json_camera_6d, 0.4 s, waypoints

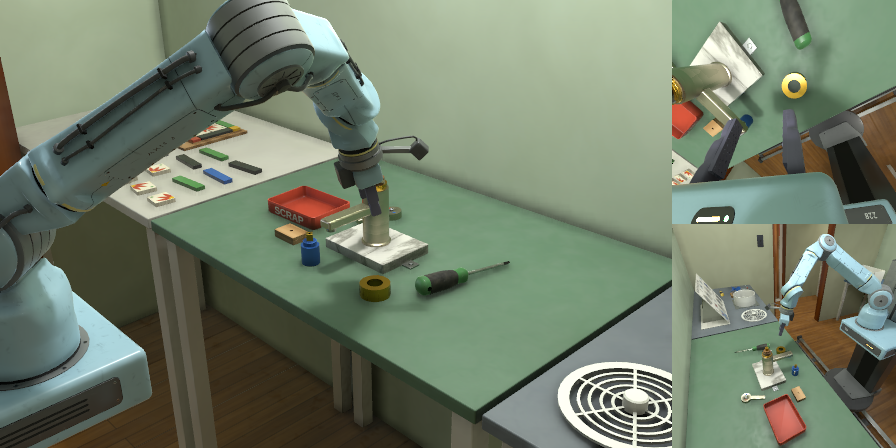R 62 -29 1294, 24 80 55, 26 50 -83, 50. Base. Camera 680, -4 -91 -42
{"arm": {"position": [0.062, -0.029, 1.294], "rotation": [0.934, -0.344, 0.092, 0.265, 0.496, -0.827], "gripper": 0.050}, "base": [0.000, 0.000, 0.000]}

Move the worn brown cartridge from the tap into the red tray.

{"arm": {"position": [0.062, -0.123, 1.338], "rotation": [0.759, -0.633, 0.152, 0.509, 0.432, -0.744], "gripper": 0.050}, "base": [0.000, 0.000, 0.000]}
